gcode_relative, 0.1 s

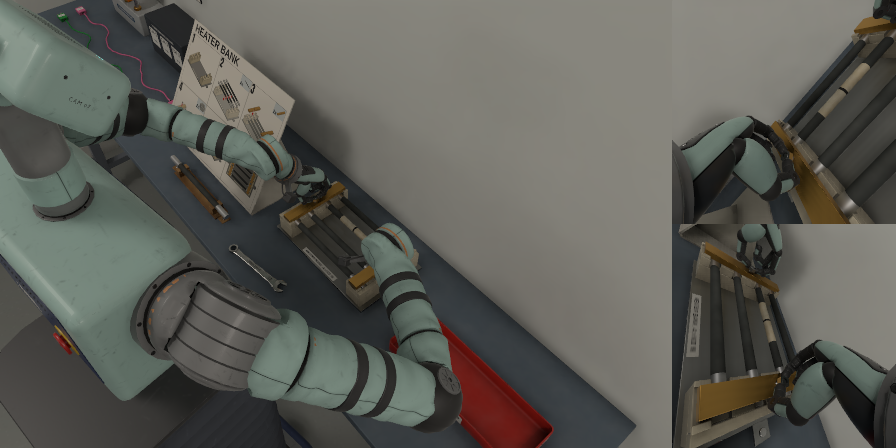R 453 -141 59, 0 -1 -100, 85 52 0, 2, tips 15 28 89, 15 49 91, 5 36 57. L 486 89 60, -1 0 -100, -98 20 0, 1, tips 15 -29 90, 16 -50 91, 6 -36 57. Base. Camera -108 -540 1011, 46 44 -77, 68 -74 -1

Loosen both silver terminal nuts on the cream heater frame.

T1 G91 G1 X-0.1 Y1.2 Z0.2 A0.3 B0.0 C10.1 S0.0
T2 G91 G1 X-0.6 Y0.1 Z0.3 A0.4 B0.4 C9.3 S0.2
